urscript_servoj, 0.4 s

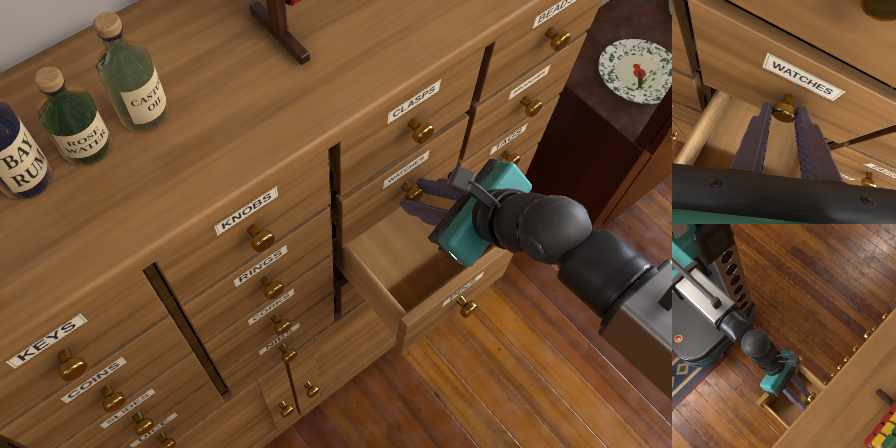R joints -91 85 128 -1 -40 164, 39 836 941, 0 71 -71, 96 21 21, 27. Torso joints 666. Camera -341 519 1785, 28 37 -89, 79 -61 -1
servoj([-1.5864, 1.4858, 0.128, -0.0124, -0.7001, 2.8613])
rq_move(201)
set_torso([0.666])

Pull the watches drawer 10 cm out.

servoj([-1.5900, 1.4784, 0.076, -0.0171, -0.6950, 2.8654])
rq_move(255)
